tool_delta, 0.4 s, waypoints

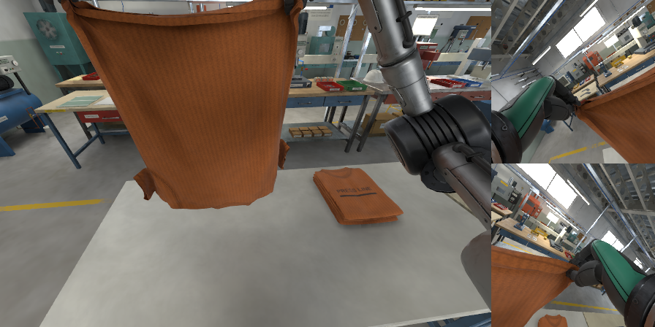R 88 -36 500, 8 77 63, 12 -63 77, 0, tips 16 39 124, 22 51 126, 3 48 125, -13 47 121, -27 49 109. L -303 -38 421, -12 77 63, 15 64 -76, 0, tips 9 -48 121, 23 -50 126, 4 -53 128, -13 -47 122, -28 -49 110. Base. Head -11 36. Camera 712, 0 59 81, 100 0 0

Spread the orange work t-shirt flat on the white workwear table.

R502513495499500500500t506543473i496474487m502487492r500500500l500501500 L500488496501500500501t512464475i494527485m501519490 B500500500
